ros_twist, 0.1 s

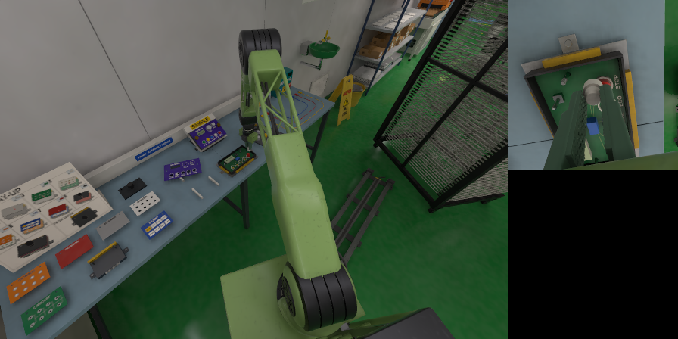R 917 -78 70, 1 0 -100, -85 -52 -1, 17. Base. Camera 14 171 934, 63 -20 -75, -30 -95 0

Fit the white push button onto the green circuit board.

twist: {linear: {x: -0.091, y: 0.099, z: -0.048}, angular: {x: 0.01, y: 0.04, z: -0.06}}
gripper: {position: 0.012}
cmd_vel: {linear: {x: 0.000, y: 0.000}, angular: {z: 0.00}}
